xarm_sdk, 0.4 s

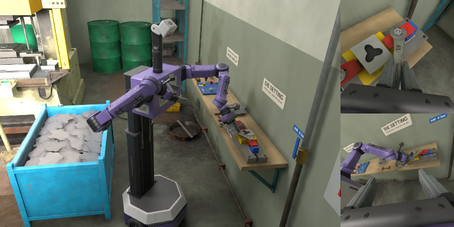R 357 -243 414, 36 83 -44, 80 -51 -31, 94. L 581 66 108, 66 -12 -74, -18 -98 0, 21. Base. Camera 1020 -1415 1018, -46 75 -47, 85 53 1
right.set_servo_cartesian([357.1, -243.3, 414.1, -144.5, -57.6, 26.3])
right.set_gripper_position(850)
left.set_servo_cartesian([581.2, 65.5, 107.9, 179.8, -42.0, -10.0])
left.set_gripper_position(188)
base.move(0.0, 0.0, 0.0)

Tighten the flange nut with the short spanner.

right.set_servo_cartesian([356.9, -240.7, 414.6, -144.8, -57.5, 26.6])
left.set_servo_cartesian([582.8, 75.0, 107.8, 180.2, -42.1, -12.9])
left.set_gripper_position(3)
